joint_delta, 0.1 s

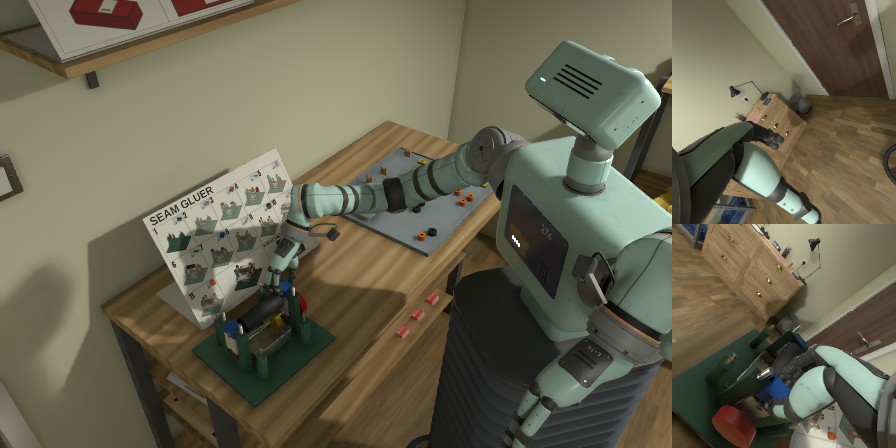R joints 33 39 -15 100 80 -92 22, 522 -221 142, 1 1 -100, 81 58 1, 20, tips 13 22 105, 17 54 105, 4 55 105. L joints 116 119 -70 128 137 -115 92, 318 391 476, 0 0 -100, -94 -34 0, 81, tips 13 10 103, 18 -89 104, 3 -90 105. Torso joints 308. Base. Camera 608 659 992, -18 -77 -61, -97 23 0

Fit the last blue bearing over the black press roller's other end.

R500500500500500500500485t501506499i500497499m499498500 B500500500
